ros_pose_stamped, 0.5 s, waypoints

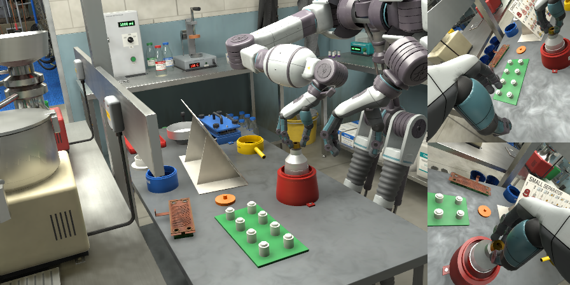R 506 180 204, 0 0 -100, 80 -60 0, 20, tips 21 34 153, 35 73 155, 9 77 154. L 568 539 304, 1 0 -100, -65 76 -1, 69, tips 21 -13 153, 34 -102 155, 9 -103 155. Base. Camera 1266 1349 716, -35 -88 -34, -91 40 -9
right_pose: {position: {x: 0.5064, y: 0.1796, z: 0.2043}, orientation: {x: -0.895, y: -0.446, z: -0.002, w: 0.000}}
right_gripper: {position: 0.0201}
right_thumb: {thumb_x: 0.0213, thumb_y: 0.0343, thumb_z: 0.1533}
right_index: {index_x: 0.0345, index_y: 0.0727, index_z: 0.1549}
right_middle: {middle_x: 0.0088, middle_y: 0.0768, middle_z: 0.1541}
left_pose: {position: {x: 0.5681, y: 0.5390, z: 0.3045}, orientation: {x: -0.344, y: 0.939, z: -0.002, w: 0.002}}
left_gripper: {position: 0.0691}
left_thumb: {thumb_x: 0.0211, thumb_y: -0.0129, thumb_z: 0.1530}
left_index: {index_x: 0.0336, index_y: -0.1023, index_z: 0.1548}
left_middle: {middle_x: 0.0086, middle_y: -0.1025, middle_z: 0.1548}
base: {forward: 0.0000, left: 0.0000, turn_left: 0.000}

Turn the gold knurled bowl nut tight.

right_pose: {position: {x: 0.5059, y: 0.1800, z: 0.2031}, orientation: {x: -0.918, y: -0.396, z: 0.001, w: -0.003}}
right_gripper: {position: 0.0050}
right_thumb: {thumb_x: 0.0243, thumb_y: 0.0471, thumb_z: 0.1504}
right_index: {index_x: 0.0327, index_y: 0.0661, index_z: 0.1525}
right_middle: {middle_x: 0.0087, middle_y: 0.0718, middle_z: 0.1525}
left_pose: {position: {x: 0.5684, y: 0.5398, z: 0.3045}, orientation: {x: -0.344, y: 0.939, z: -0.002, w: 0.003}}
left_gripper: {position: 0.0697}
left_index: {index_x: 0.0336, index_y: -0.1025, index_z: 0.1548}
left_middle: {middle_x: 0.0085, middle_y: -0.1028, middle_z: 0.1548}
base: {forward: -0.0002, left: -0.0001, turn_left: 0.000}
